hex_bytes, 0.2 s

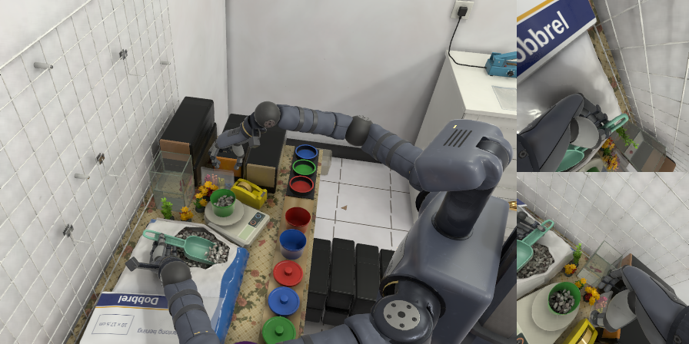R -73 855 973, -6 100 -1, -99 -5 15, 44, tips 15 18 124, 24 76 125, 6 76 125, -10 40 66, -22 39 60. L -251 945 746, -11 4 99, 43 -90 8, 0, tips 15 -38 124, 22 -52 125, 4 -50 126, -13 -48 121, -27 -49 109. Base. Camera 1044, 2 67 74, 100 -3 0

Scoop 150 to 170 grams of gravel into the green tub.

8008008008008008008B18008008008008008008008008008008008008008008008757A57BD86686A6E7FFF800800800800800800800800800800800800800800800800800800
